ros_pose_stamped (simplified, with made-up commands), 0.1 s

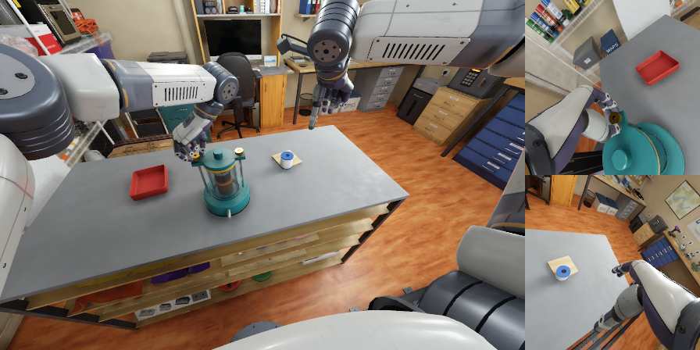R 535 -301 333, 0 0 -100, 64 -76 0, 96, tips 15 -12 123, 24 105 124, 6 106 125, -10 40 66, -21 39 60. L 588 66 230, 1 0 -100, 17 -98 0, 17, tips 14 -31 124, 24 -63 125, 6 -63 124, -10 -43 56, -22 -41 51. Base. Camera 128 -22 567, 68 -18 -71, -26 -97 0
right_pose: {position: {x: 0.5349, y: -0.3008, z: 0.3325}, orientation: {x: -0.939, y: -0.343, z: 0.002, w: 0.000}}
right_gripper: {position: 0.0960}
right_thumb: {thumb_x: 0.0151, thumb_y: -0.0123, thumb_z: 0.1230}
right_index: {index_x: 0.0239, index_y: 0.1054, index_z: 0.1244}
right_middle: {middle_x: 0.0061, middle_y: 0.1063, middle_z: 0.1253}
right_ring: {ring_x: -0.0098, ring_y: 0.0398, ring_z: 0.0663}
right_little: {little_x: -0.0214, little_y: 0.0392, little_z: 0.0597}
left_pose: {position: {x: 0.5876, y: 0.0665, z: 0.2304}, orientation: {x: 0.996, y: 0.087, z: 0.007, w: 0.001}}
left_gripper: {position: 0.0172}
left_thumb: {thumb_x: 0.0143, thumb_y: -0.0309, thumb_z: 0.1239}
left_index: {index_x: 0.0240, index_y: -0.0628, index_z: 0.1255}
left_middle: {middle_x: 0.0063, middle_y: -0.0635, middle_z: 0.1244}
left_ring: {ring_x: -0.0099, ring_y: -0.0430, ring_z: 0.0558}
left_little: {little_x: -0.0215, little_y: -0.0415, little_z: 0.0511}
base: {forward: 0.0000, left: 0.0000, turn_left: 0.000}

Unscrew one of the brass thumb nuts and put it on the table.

right_pose: {position: {x: 0.5352, y: -0.3003, z: 0.3324}, orientation: {x: -0.939, y: -0.344, z: 0.002, w: 0.000}}
right_thumb: {thumb_x: 0.0149, thumb_y: -0.0120, thumb_z: 0.1231}
right_index: {index_x: 0.0235, index_y: 0.1055, index_z: 0.1243}
right_ring: {ring_x: -0.0099, ring_y: 0.0400, ring_z: 0.0670}
right_little: {little_x: -0.0210, little_y: 0.0394, little_z: 0.0600}
left_pose: {position: {x: 0.5876, y: 0.0667, z: 0.2304}, orientation: {x: 0.959, y: 0.282, z: 0.003, w: -0.002}}
left_gripper: {position: 0.0022}
left_thumb: {thumb_x: 0.0203, thumb_y: -0.0568, thumb_z: 0.1139}
left_index: {index_x: 0.0217, index_y: -0.0487, index_z: 0.1206}
left_middle: {middle_x: 0.0058, middle_y: -0.0523, middle_z: 0.1198}
left_ring: {ring_x: -0.0103, ring_y: -0.0426, ring_z: 0.0557}
left_little: {little_x: -0.0209, little_y: -0.0410, little_z: 0.0517}
